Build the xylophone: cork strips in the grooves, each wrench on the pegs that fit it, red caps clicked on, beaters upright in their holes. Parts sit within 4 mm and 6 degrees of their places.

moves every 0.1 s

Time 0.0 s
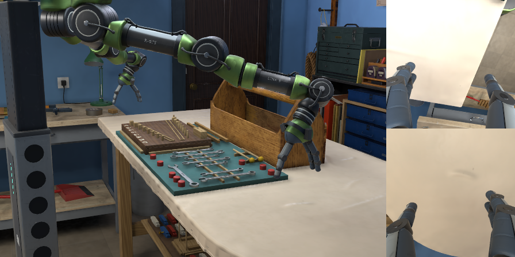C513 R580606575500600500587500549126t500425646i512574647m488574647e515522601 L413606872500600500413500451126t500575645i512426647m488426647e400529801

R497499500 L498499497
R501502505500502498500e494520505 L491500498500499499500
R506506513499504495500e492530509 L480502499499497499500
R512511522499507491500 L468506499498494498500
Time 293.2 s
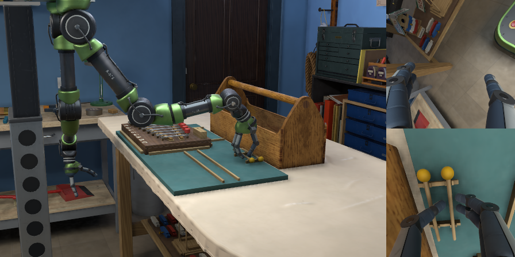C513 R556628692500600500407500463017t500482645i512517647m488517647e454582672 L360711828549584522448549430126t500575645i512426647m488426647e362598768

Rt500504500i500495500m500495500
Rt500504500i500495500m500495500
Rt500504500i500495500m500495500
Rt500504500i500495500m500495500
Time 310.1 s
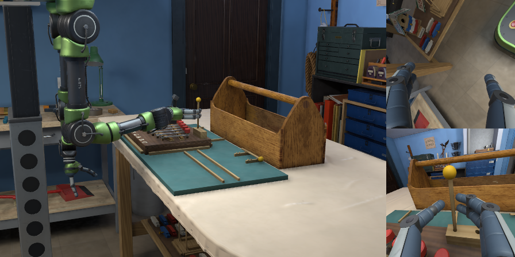C513 R507599755585506552552501415021t500480646i512518647m488518647e398597661 L360711828549584522448549430126t500575645i512426647m488426647e362598768

hold
hold
hold
hold
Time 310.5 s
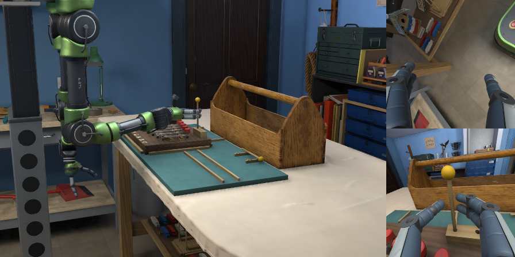C513 R507599755585506552552501415021t500480646i512518647m488518647e398597661 L360711828549584522448549430126t500575645i512426647m488426647e362598768

R492499492500501501500t500502500i500499500m500499500
R485499483499504504500
R482500470498511510500
R486501461497518516500
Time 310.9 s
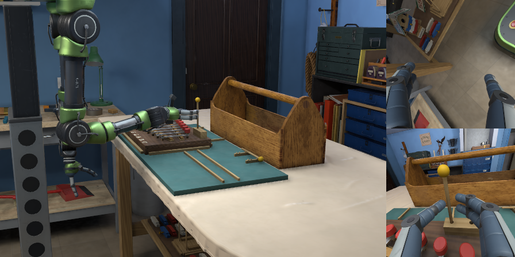C513 R503599749588512547547502412018t500482646i512517647m488517647e394597658 L360711828549584522448549430126t500575645i512426647m488426647e362598768

R496501456497524522500
R506502455498527525500
R517503454501530528500
R526506452503533532500
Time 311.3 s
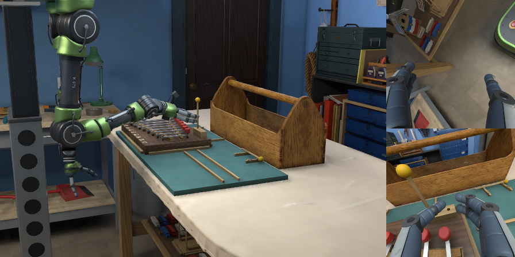C513 R505601735591537521519509402018t500482646i512517647m488517647e390596654 L360711828549584522448549430126t500575645i512426647m488426647e362598768

R535508451507536534500
R542509450511537535500
R548510452515537534500
R554512454518536533500
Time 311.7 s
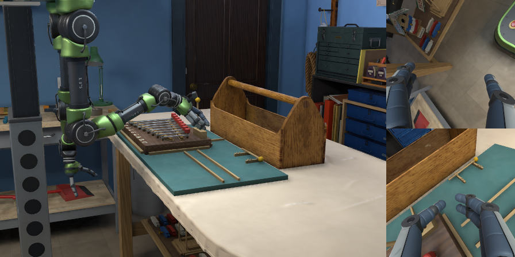C513 R518605720574568495476520405018t500482646i512517647m488517647e400598663 L360711828549584522448549430126t500575645i512426647m488426647e362598768

R558513457521534530500
R562514460523533527500
R563515463525531523500
R564516465526529519500
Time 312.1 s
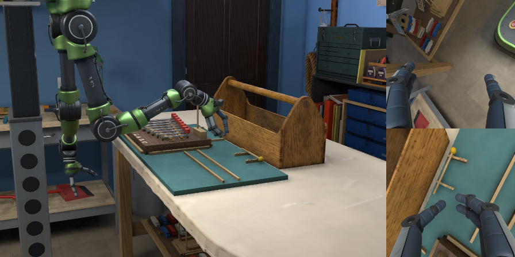C513 R537610707548588493438528427018t500482646i512517647m488517647e420596671 L360711828549584522448549430126t500575645i512426647m488426647e362598768

R562517467526526515500
R559519469526524511500
R550520473523521508500
R540520478519517505500
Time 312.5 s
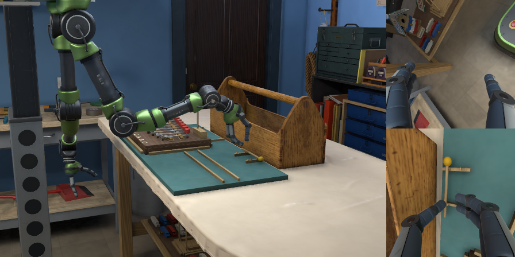C513 R553616699536593505419534451018t500482646i512517647m488517647e437591671 L360711828549584522448549430126t500575645i512426647m488426647e362598768

R528517484514512503500
R517515490509507501500
R509512494505504500500
R504509497
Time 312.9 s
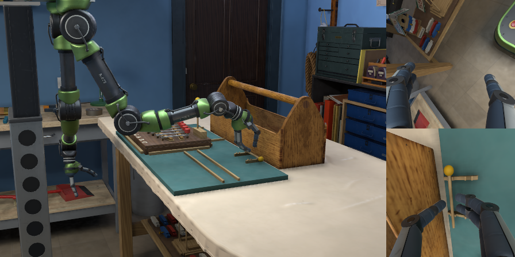C513 R561622695534593514414537465018t500482646i512517647m488517647e442589670 L360711828549584522448549430126t500575645i512426647m488426647e362598768

hold
R500503499
hold
hold
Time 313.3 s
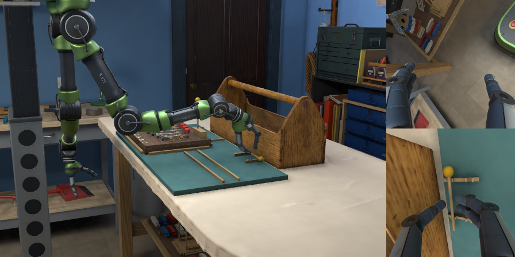C513 R562623695535593514414537466018t500482646i512517647m488517647e442589669 L360711828549584522448549430126t500575645i512426647m488426647e362598768

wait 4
R499499500501501500500
R500499500
R502498500
R504499501500500500500
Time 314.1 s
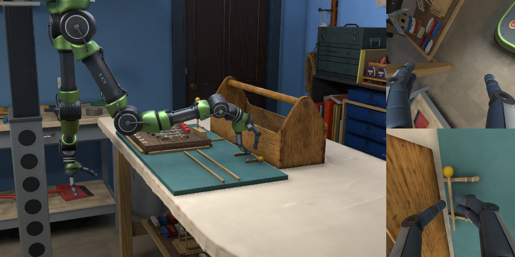C513 R562623695535593514414537467018t500482646i512517647m488517647e442589670 L360711828549584522448549430126t500575645i512426647m488426647e362598768

R506506502
R506514502
R505518502
R503516501
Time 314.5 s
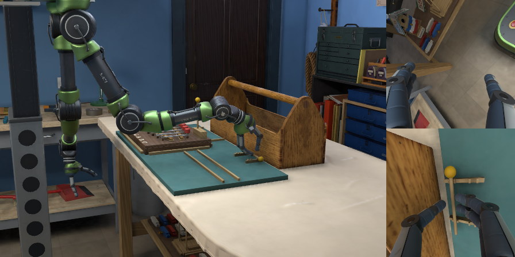C513 R564626696534593514413537466018t500482646i512517647m488517647e444588670 L360711828549584522448549430126t500575645i512426647m488426647e362598768

R501512500
R499508499t500505500i500496500m500496500
Rt500506500i500495500m500495500
Rt500506500i500495500m500495500
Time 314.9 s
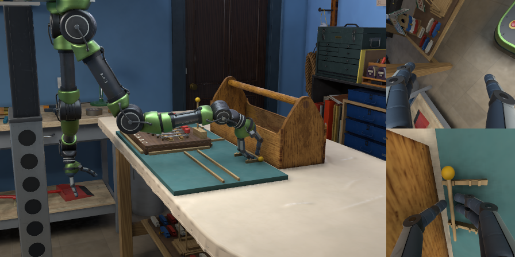C513 R564629696535593514414537466012t500486646i512514647m488515647e444588670 L360711828549584522448549430126t500575645i512426647m488426647e362598768

R499500500t500506500i500495500m500495500
Rt500506500i500495500m500495500
Rt500501500i500494500m500495500
Rt500504498i500497499m500498499
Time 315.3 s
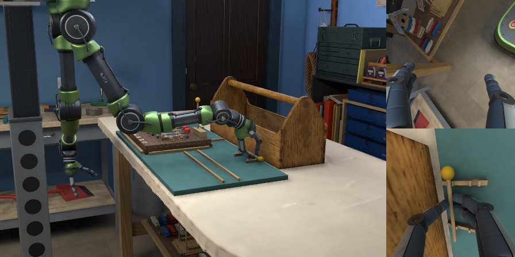C513 R564630696535593514414537466005t500489647i512511648m488511647e444588670 L360711828549584522448549430126t500575645i512426647m488426647e362598768

Rt500507496i500495497m500496497
R500498500t500511495i500494497m500494497
R499488500i500494497
R498476501499499499500t500509496
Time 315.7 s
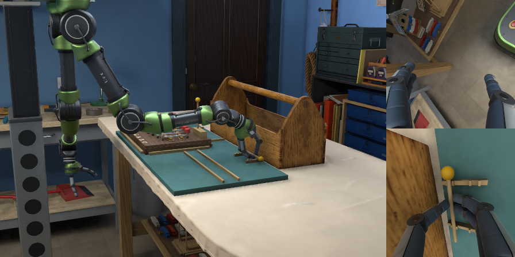C513 R564629696534593514414537466003t500491645i512511647m488511647e444588670 L360711828549584522448549430126t500575645i512426647m488426647e362598768

R492461505494495499500t500508496i500493497m500493497
R485451512489491498500
R476446522481485495500
R468447529475480492500
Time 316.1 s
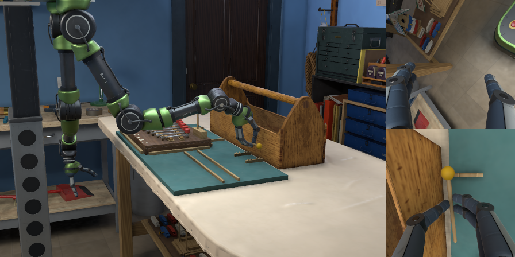C513 R561616699536593508417536456003t500491645i512511647m488511646e443588672 L360711828549584522448549430126t500575645i512426647m488426647e362598768

R460453535471475487500
R456458538469472484500
R454464540470469479500
R453469539471468476500
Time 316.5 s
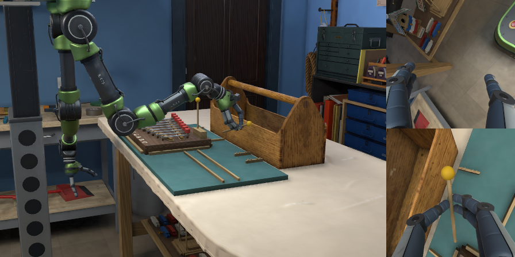C513 R549602710551586491440528425003t500491645i512511647m488511646e434591675 L360711828549584522448549430126t500575645i512426647m488426647e362598768

R453474538475467472500
R454477537478467470500
R455480535482467468500
R456482534485466466500
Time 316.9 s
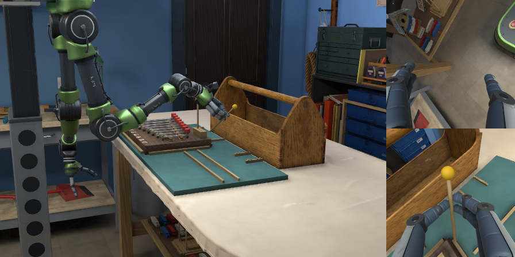C513 R535594722578563494479518404003t500491645i512511647m488511646e418596672 L360711828549584522448549430126t500575645i512426647m488426647e362598768

R457485533490466465500
R459487532493465465500
R462489530497467466500
R465489526500469468500
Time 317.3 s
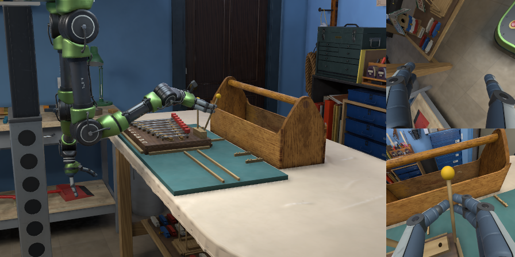C513 R522589734592531522521507402003t500491645i512511647m488511646e402598664 L360711828549584522448549430126t500575645i512426647m488426647e362598768

R471491521503474473500
R478493516504479478500
R485495512504485484500
R489497508503489489500
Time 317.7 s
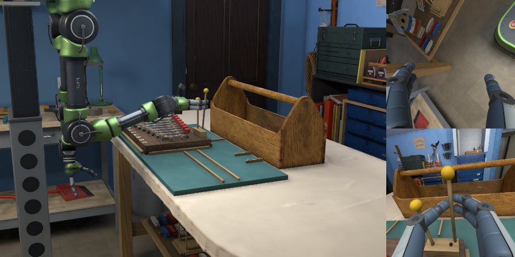C513 R514586741589507546546501411003t500491645i512511647m488511646e397597661 L360711828549584522448549430126t500575645i512426647m488426647e362598768

R493498505502493493500
R495498503501495496500
R497499501501497498500
hold
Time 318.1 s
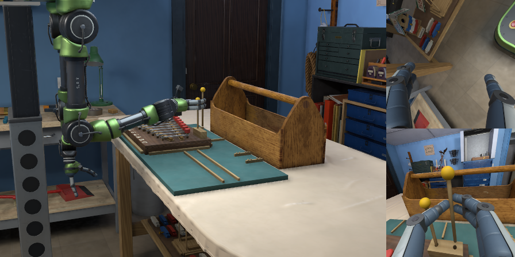C513 R512586743586501551551500414003t500491645i512511647m488511646e397597661 L360711828549584522448549430126t500575645i512426647m488426647e362598768

hold
hold
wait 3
R499500499t500507498i500492497
R499503499
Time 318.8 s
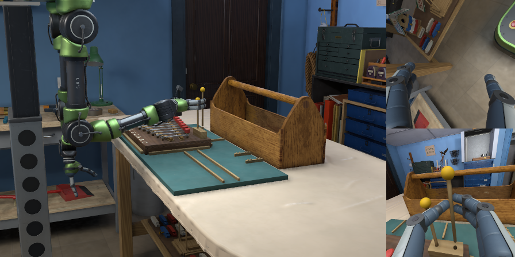C513 R512586743585500552552500415003t500490645i512511647m488511646e397597661 L360711828549584522448549430126t500575645i512426647m488426647e362598768

R498505499
R498507499
R498507500
R498507500
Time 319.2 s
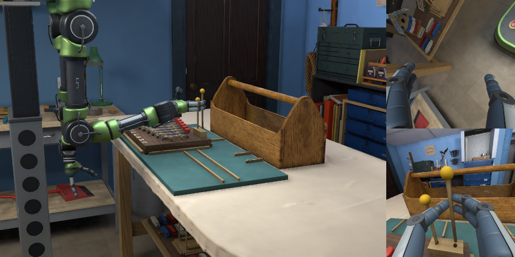C513 R512587743585500552552500415003t500490646i512510647m488511646e396597661 L360711828549584522448549430126t500575645i512426647m488426647e362598768

R498507500
R499507499
R499507499
R499507499
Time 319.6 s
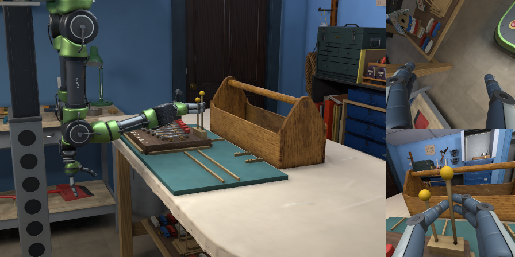C513 R512590743585500552552500415003t500490646i512510647m488511646e396597661 L360711828549584522448549430126t500575645i512426647m488426647e362598768

R499507499
R499508499
R499508499
R498507499500500499500
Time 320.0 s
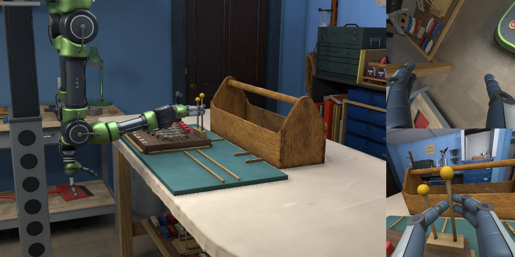C513 R512593743585500552552500415003t500490646i512510647m488511646e396597661 L360711828549584522448549430126t500575645i512426647m488426647e362598768

R498507499
R498507500
R498508500
R498507500
